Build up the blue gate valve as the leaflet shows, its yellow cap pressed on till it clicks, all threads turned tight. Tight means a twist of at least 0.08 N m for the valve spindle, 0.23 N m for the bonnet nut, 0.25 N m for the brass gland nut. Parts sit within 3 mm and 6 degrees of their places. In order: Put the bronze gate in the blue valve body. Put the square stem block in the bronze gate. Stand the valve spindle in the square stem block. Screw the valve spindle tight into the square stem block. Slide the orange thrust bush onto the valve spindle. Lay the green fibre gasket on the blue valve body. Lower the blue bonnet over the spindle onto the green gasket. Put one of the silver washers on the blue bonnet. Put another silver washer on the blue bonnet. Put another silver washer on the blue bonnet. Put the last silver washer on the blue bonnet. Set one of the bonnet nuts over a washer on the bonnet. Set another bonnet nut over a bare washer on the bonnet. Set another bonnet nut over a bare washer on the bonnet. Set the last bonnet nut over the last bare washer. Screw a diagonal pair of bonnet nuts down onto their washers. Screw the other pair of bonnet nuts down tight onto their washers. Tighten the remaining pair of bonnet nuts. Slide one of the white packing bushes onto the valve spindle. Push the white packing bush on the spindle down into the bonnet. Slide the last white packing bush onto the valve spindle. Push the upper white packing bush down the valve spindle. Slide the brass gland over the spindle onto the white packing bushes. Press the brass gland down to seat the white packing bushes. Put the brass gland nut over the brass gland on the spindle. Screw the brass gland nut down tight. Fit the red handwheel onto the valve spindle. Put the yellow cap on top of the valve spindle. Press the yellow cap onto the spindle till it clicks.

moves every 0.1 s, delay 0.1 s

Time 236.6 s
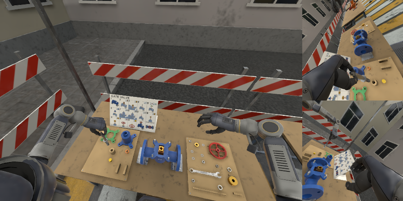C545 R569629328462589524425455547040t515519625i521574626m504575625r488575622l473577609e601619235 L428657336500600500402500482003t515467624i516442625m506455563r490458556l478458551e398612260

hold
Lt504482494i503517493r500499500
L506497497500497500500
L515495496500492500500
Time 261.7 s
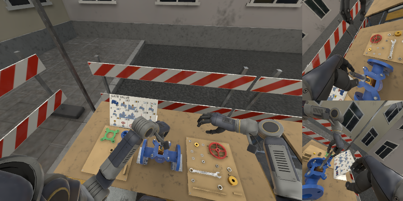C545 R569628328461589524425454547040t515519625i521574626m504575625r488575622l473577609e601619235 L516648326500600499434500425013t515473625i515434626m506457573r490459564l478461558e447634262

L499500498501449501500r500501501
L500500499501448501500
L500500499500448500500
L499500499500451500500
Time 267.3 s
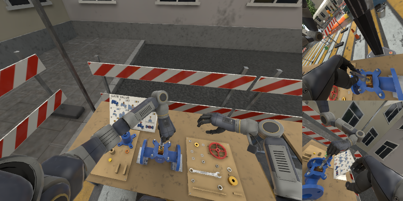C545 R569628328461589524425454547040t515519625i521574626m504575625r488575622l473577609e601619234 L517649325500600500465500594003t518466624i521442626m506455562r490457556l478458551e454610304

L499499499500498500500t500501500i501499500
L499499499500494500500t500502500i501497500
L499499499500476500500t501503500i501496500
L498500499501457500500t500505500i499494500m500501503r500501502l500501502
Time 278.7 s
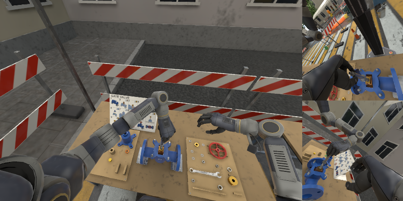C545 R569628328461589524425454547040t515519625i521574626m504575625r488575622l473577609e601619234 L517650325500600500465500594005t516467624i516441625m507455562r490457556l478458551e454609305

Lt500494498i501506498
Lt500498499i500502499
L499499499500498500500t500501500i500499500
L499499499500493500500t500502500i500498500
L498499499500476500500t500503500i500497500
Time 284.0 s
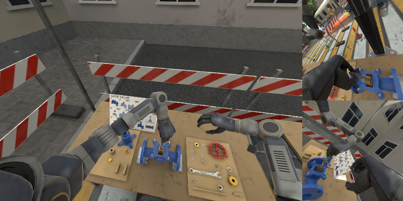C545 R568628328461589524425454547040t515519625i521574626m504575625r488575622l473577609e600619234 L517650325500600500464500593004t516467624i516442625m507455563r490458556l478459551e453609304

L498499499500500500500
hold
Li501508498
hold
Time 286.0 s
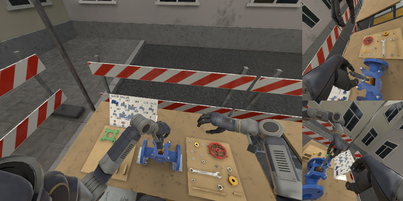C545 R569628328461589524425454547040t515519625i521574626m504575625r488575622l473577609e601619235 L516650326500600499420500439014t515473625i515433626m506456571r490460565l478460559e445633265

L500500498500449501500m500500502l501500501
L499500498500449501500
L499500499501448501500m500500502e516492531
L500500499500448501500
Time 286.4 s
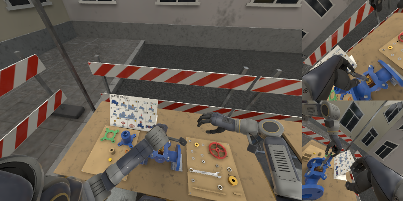C545 R569628329462589524425454547040t515519625i521574626m504575625r488575622l473577609e601619235 L516650326501600499487499401014t515473625i515433626m506456573r490460566l479461560e449634264

L500500499500452501500m500501501
L500499498500470501500
hold
L498499498500498500500
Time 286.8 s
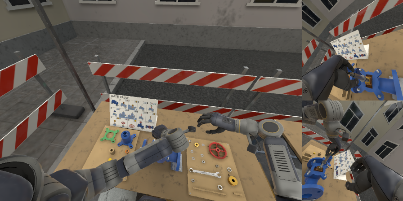C545 R568629328461589524425454547040t515519625i521574626m504575625r488575622l473577609e600619234 L516650325500600500542500409013t515473625i515433626m506457574r490460566l479461560e459629276

hold
hold
hold
hold
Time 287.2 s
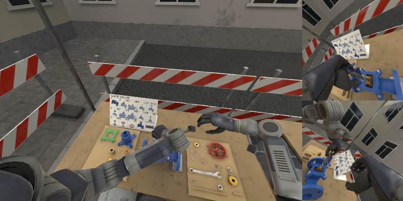C545 R569628328462589524425454547040t515519625i521574626m504575625r488575622l473577609e601619235 L516650325500600500543500410013t515473625i515433626m506457574r490460566l479461560e459629277

hold
Lt500494500i500505500
Lt500493500i500506500
L498500499500501500500t500493500i500506500
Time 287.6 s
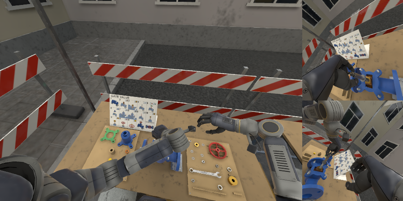C545 R568628328461589524425454547040t515519625i521574626m504575625r488575622l473577609e601619235 L516650325500600500543500410009t515470625i515436626m506457574r490460566l479461560e459629277

Lt500493500i500506500
Lt500499499
L499500500500504500500t501491497i502508497m500500499r500500499l500500499
L499500500500521500500t502483494i503515494m500500497r500500497l500500497
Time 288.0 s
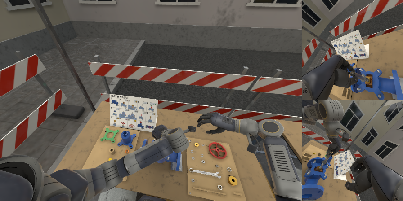C545 R569628328461589524425454547040t515519625i521574626m504575625r488575622l473577609e601619235 L516650325500600500541500409004t515468625i515440626m506457574r490460566l479461560e459629277

L499500500500538500500t502477491i503519491
L498500499500547500500t502478492i503519492m500500497r500500497l501500497
L499499499500545499500m500500497r500500497
L499499500501528499500m500500497l501500498
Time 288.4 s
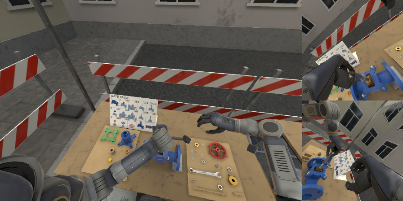C545 R569628328461589524425454547040t515519625i521574626m504575625r488575622l473577609e601619235 L516650325500600499485499401002t516465624i516440625m507457571r490460562l479460556e451633268

Li503520492m500500497r500500497l500500498
Lt501482494i503517494m500500497l500500498
L500499499500500500500t500488496i502511496m500500497r500499497l500500498
Lt500490497i502509497m500500497l500499498
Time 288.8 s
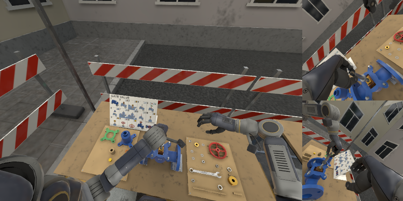C545 R569628328461589524425454547040t515519625i521574626m504575625r488575622l473577609e601619235 L516650326500600500469500405002t516465624i516440625m507456567r491460559l479460554e448634263

Lm500500497r499499498
L498499499r499499498l500499499
Lm500499498l500499499
L499499499500503500500t500489496i501512496r500498499
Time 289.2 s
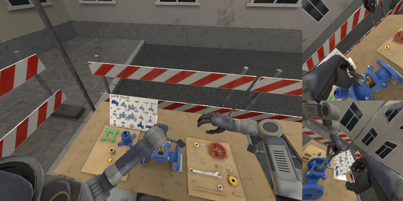C545 R569628328462589524425454547040t515519625i521574626m504575625r488575622l473577609e601619235 L517650326500600500469500405003t516465625i516440626m507456564r490459557l479459552e448634263

L499499499500519500500t500485495i502516495
L499499499500535500500t500484495i502517494e491500498
L499499500500542500500
L499499500500543500500t501482494i503518493
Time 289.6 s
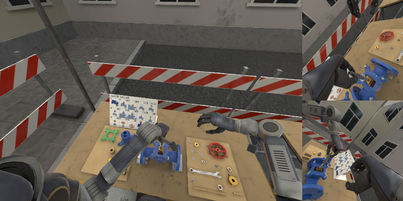C545 R569628328461589524425454547040t515519625i521574626m504575625r488575622l473577609e601619235 L516650326500600500438499422003t515466625i516440626m507455563r490457556l478459551e446634262

L500499500500543499500t501479492i504521492
L500499499500544499500t502476490i505524490
L500499498500544500500t502472488i505527487
L500499498500541500500t503470486i506530485
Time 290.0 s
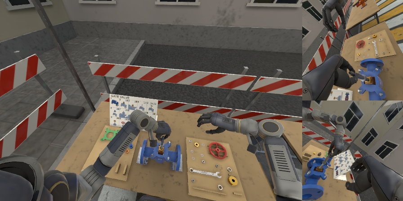C545 R569628328462589524425454547040t515519625i521574626m504575625r488575622l473577609e601619235 L517650326500600500403500477002t515465624i515441625m507455563r490457556l478459551e442631271

L500499499500525499500t503467484i507532483
hold
L499498497500501500500
Lt501468485
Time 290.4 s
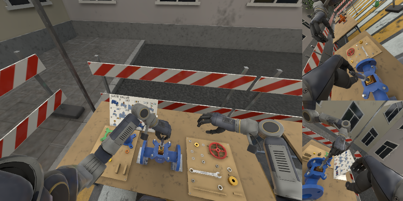C545 R569628328462589524425455547040t515519625i521574626m504575625r488575622l473577609e601619234 L517650326500600500400500507002t517464624i516441625m507455563r490457556l478459551e441627280

hold
hold
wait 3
L500499499
hold
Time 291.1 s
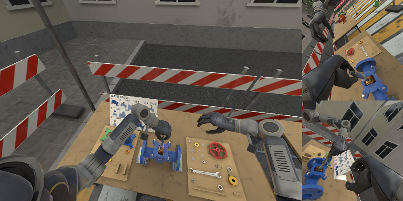C545 R569628328461589524425454547040t515519625i521574626m504575625r488575622l473577609e601619234 L517650326500600500400500507002t517465624i516441625m507455563r490457556l478459551e441627280

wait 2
Lt499483494i503518493
Lt500501500i500501500
Lt500501500i500499500
Lt500502500i500497500
L499499499t500503499i500497499
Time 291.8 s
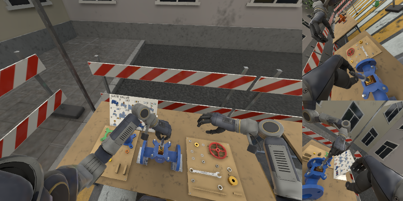C545 R569628328462589524425454547040t515519625i521574626m504575625r488575622l473577609e601619234 L517650326500600500400500507005t517467625i515439626m507455563r490457556l478459551e441627280

Lt499508499i499493499m500500502r500501502l500501501
Lt499509500i500493500m500503504r500502504l500501504
Lt499506500m500501507r500501503l500501503
Lt499502500m500500506r500501506l501501505
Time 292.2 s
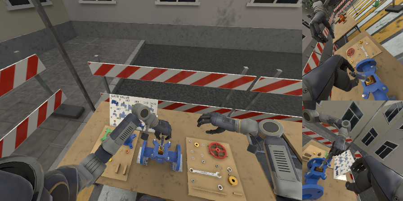C545 R569628328461589524425454547040t515519625i521574626m504575625r488575622l473577609e601619234 L517650326500600500400500507014t516474624i515433625m507456565r490458558l478459553e441627281

Lm499499506l501501504
L499494499m499500505r500501505l501501504
L499484499m500500502r500500502l500500502
L499477499m500500502r500500502
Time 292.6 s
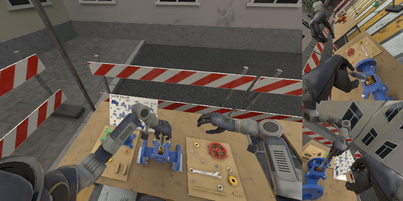C545 R569628328461589524425454547040t515519625i521574626m504575625r488575622l473577609e601619235 L517649326500600500400500507017t515476624i516430625m506457573r490459564l479461558e441627281

L499475499l500500501
L499479499i499500500
L499487499
L499494499
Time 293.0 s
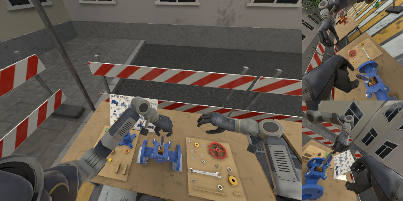C545 R569628328461589524425454547040t515519625i521574626m504575625r488575622l473577609e601619234 L517640326500600500400500507017t515476624i515430625m506457574r490460566l479461560e441625286

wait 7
L499500499
hold
L499500499
hold
hold
Lt500501500i500499500
Lt499508502i499490502
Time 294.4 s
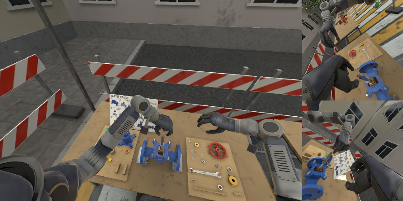C545 R569628328461589524425454547040t515519625i521574626m504575625r488575622l473577609e601619234 L517638326500600500400500507017t515476624i515430625m506457574r490460566l479461560e441624286

Lt499521502i499477501
Lt500530500i500470499
Lt500527497i501476496
hold
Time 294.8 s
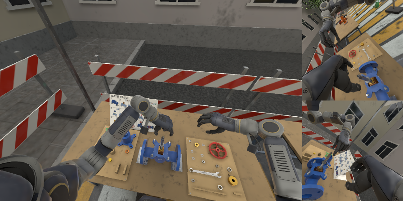C545 R569628328461589524425454547040t515519625i521574626m504575625r488575622l473577609e601619234 L517638326500600500400500507048t515495626i514408627m506457574r490460566l479461560e441624286

hold
Li500498500
hold
hold
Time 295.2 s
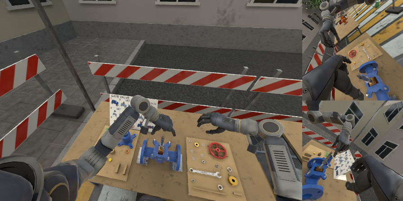C545 R569628328461589524425454547040t515519625i521574626m504575625r488575622l473577609e601619234 L517638326500600500400500507071t515511623i515394623m506457574r490460566l479461560e441624286

hold
hold
L492505503499494500500t500487502i500508502
L484511507498487500500t501484500i500511502
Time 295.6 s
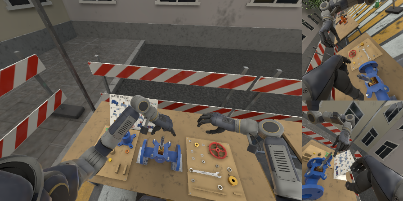C545 R569628328461589524425454547040t515519625i521574626m504575625r488575622l473577609e601619234 L517639326500600500400500506071t515511623i515394624m506457574r490460566l479461560e441624286

L476516511497481500500t500486498i500513501
L470521514496476499500t500490492i500512494
L467524516495472499500t501489485i500511490
L465524517495471499500t501490485i501512483
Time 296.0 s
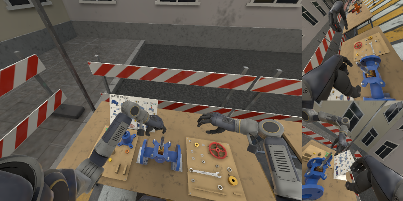C545 R569628328461589524425454547040t515519625i521574626m504575625r488575622l473577609e601619234 L506647332502600494403500474042t515492619i515413622m506457574r490460566l479461560e439629276

L465525517496471498500t501491490i501510488
L466525516496471498500i500503495
L466525515497471497500t501491498i500501503m500500499r500500499l500500499
L467525513497471497500t500499500i500502499m500499500r500501500l501500500
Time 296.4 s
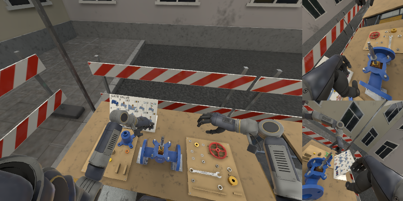C545 R569628328461589524425454547040t515519625i521574626m504575625r488575622l473577609e601619235 L491658339509599489425500434026t516481607i516423609m506457574r490460566l479461560e441633263

L469525510497471497500i501502497
L471525509498470496500
L473525507499470496500t500501500i501503499
L475525504499471496500i500501500r500499500
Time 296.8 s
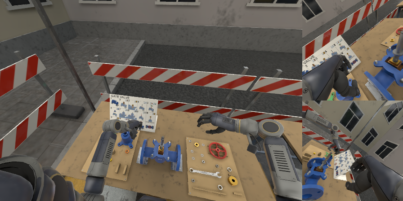C545 R569628328462589524425455547040t515519625i521574626m504575625r488575622l473577609e601619235 L478670344520598492462500408025t516480607i517425607m506456574r490460566l479461560e446635251

L477525501499471496500
L478525499500471496500
L481525497500471495500
L482525495501471495500
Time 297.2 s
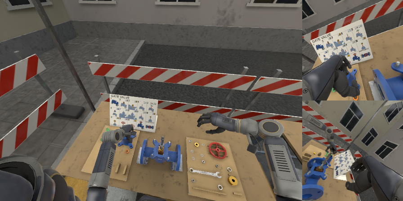C545 R569628328462589524425454547040t515519625i521574626m504575625r488575622l473577609e601619235 L468681346529596501506500400024t516480607i517426607m506456574r490460566l479461560e452635242

L484525492502471496500
L486525490502470496500e516496484
L487525489502470496500e518496488
L488525489503470496500
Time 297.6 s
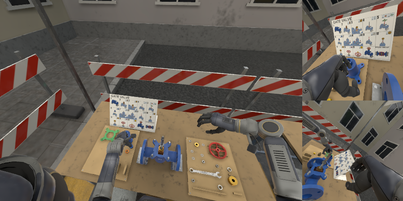C545 R569628328462589524425455547040t515519625i521574626m504575625r488575622l473577609e601619235 L462693343531593517549500413024t516480607i517426607m506456574r490460566l479461560e458634234

L488525489503470496500
L488526490504471497500
L490532491504474498500
L492538492503479498500
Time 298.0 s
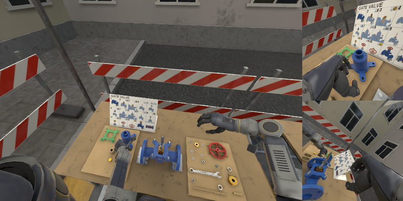C545 R569628329462589524425454547040t515519625i521574626m504575625r488575622l473577609e601619235 L457705339525591534582500442024t516480607i517426607m506456574r490460566l479461560e466632231

L494534496503486499500
L495527498502493500500
L496518498e484504511
L497509498
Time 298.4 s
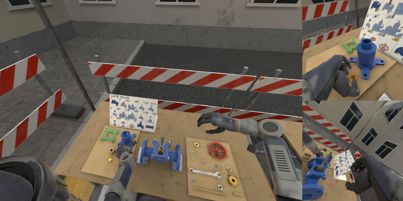C545 R569628328462589524425455547040t515519625i521574626m504575625r488575622l473577609e601619235 L455719338519589541590500457024t516480607i517426607m506456574r490460566l479461560e462634237

hold
hold
hold
hold
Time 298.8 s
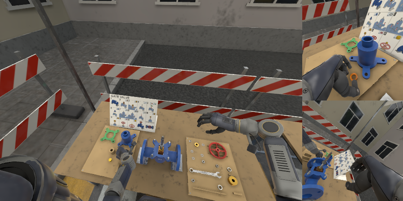C545 R569628328462589524425454547040t515519625i521574626m504575625r488575622l473577609e601619235 L455720338519589541591500457024t516480607i517426607m506456574r490460566l479461560e461634239

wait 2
Le488502502
Le483502502
hold
Le489501503
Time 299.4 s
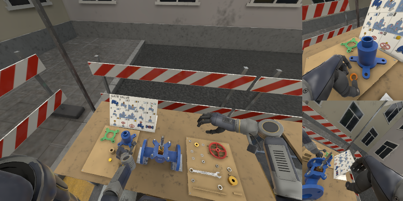C545 R569628328461589524425454547040t515519625i521574626m504575625r488575622l473577609e601619235 L455720338519589541591500457024t516480607i517426607m506456574r490460566l479461560e457635239

L499500499
Le491501503
hold
hold
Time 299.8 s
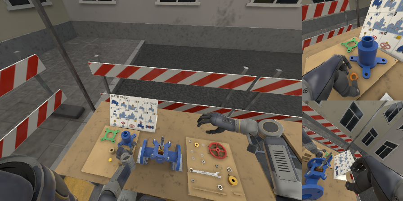C545 R569628328462589524425454547040t515519625i521574626m504575625r488575622l473577609e601619235 L455721338519589541591500458024t516480607i517426607m506456574r490460566l479461560e453635240

L500509499
L501518500
L499517500e485501519
L498511500
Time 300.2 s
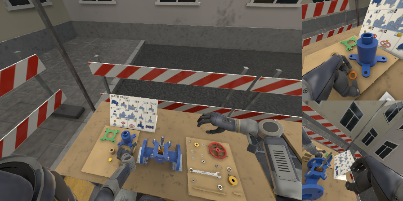C545 R569628329461589524425454547040t515519625i521574626m504575625r488575622l473577609e601619235 L455725338519589541591500458024t516480607i517426607m506456574r490460566l479461560e448635245

L500507499
L499504499
hold
hold
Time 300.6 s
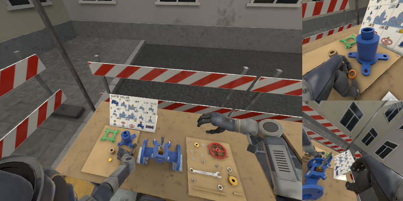C545 R569628328462589524425454547040t515519625i521574626m504575625r488575622l473577609e601619235 L455728338519589541591500458024t517480606i517426607m506456574r490460566l479461560e446635248

hold
hold
hold
Lt500497501i500504501
Lt500496500
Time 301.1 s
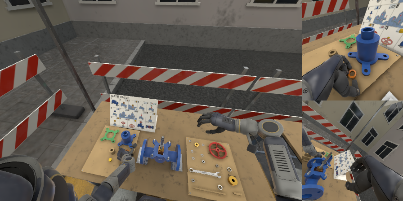C545 R569628329461589524425454547040t515519625i521574626m504575625r488575622l473577609e601619235 L455728338519589541591500458024t517480606i517426607m506456574r490460566l479461560e446635249

Li501505500
Lt500496500i501505500
Li501505500
Lt499497500i500505500
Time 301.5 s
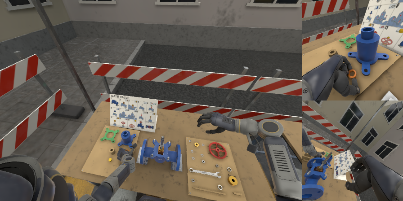C545 R569628329461589524425454547040t515519625i521574626m504575625r488575622l473577609e601619235 L455728338519589541591500458017t518477606i518432607m506456574r490460566l479461560e446635249

Lt499497500i500505500
Li500502500
Lt499499500i500501499m500501499r500500499l500500499
Lt499498499i500503498m500500497r500500497l500500497
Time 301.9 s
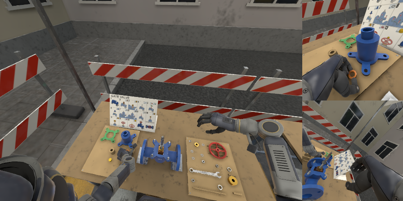C545 R569628329461589524425454547040t515519625i521574626m504575625r488575622l473577609e601619235 L455728338519589541591500458014t518475606i518435608m506456574r490460566l479461560e446635249

hold
Lt500497499i501505499m500500497r500500497l500500497
Lm500500497r500500497l500500498
L499499499
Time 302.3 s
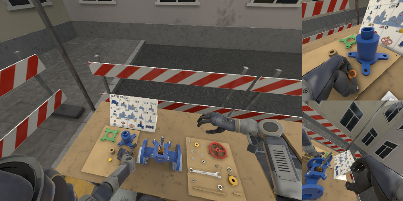C545 R569628329461589524425454547040t515519625i521574626m504575625r488575622l473577609e601619235 L455728338519589541591500458013t518474606i518435607m506456571r490460563l479461556e446635249

L499497499m500500497r500500497l500499498
L500494499t499499499i500504498m500500497
L500490499t499500500i500503499m500500497r499499498
L500486499m500500499
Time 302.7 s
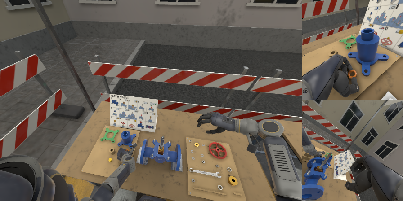C545 R569628328462589524425455547040t515519625i521574626m504575625r488575622l473577609e601619235 L455726338519589541591500458013t518473606i517435608m506456567r490460559l479460554e447635247

L500483498m500500501r500499500
L499483499r500499501l500500501
L498486500
L499492500
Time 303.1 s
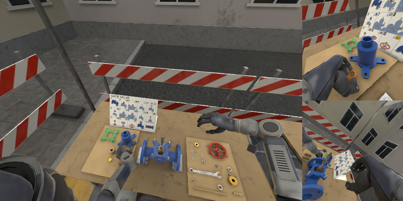C545 R569628328461589524425454547040t515519625i521574626m504575625r488575622l473577609e601619235 L455719338519589541591500457013t517474607i517435608m506456567r490459560l478460554e452635240

hold
hold
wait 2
L505490498500502500500
L512478497500506500500
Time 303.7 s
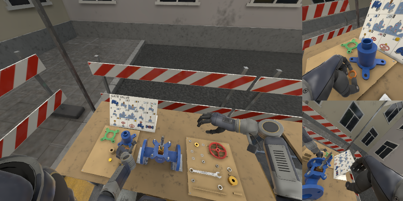C545 R569628328462589524425454547040t515519625i521574626m504575625r488575622l473577609e601619235 L455718338519589541591500458013t517474607i517435608m506456567r490458560l478460555e453635239

L517467496500509500500
L521459495500512500500
L524455494500513500500
L525453495501514500500
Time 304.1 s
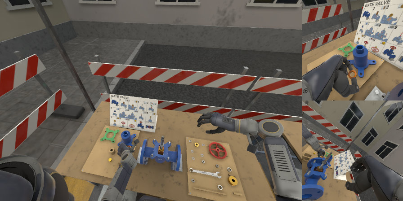C545 R569628328461589524425454547040t515519625i521574626m504575625r488575622l473577609e601619235 L463705336524589538584500446013t517474607i517435608m506456567r490458560l478460555e459633229

L525453495500514500500
L524453495500514500500t500498499i501503499
L525453495500515499500t500497499i501505499r500500499l501500499
L527454495500516499500i501505498m500500499
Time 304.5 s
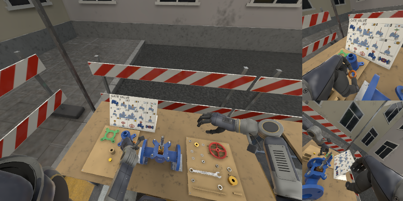C545 R569628329461589524425454547040t515519625i521574626m504575625r488575622l473577609e601619235 L474683334531589532571500430013t517474607i518435608m506456567r490458560l478460555e460630222

L530456494500516500500t500497499m500500498r500500498l500499498
L531457494500517500500r500499498
L533459494500519500500m500500498
L536461494500520500500
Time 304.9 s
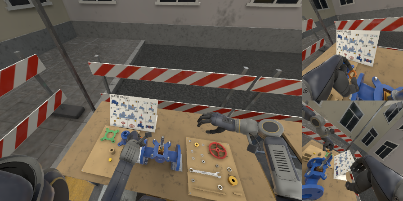C545 R569628329461589524425454547040t515519625i521574626m504575625r488575622l473577609e601619235 L486666332538589525555500416013t517473607i518435608m506456566r490458559l478459553e456631223

L538463494500520499500
L539465493500521499500
L537468493500520500500
L533473494500518500500
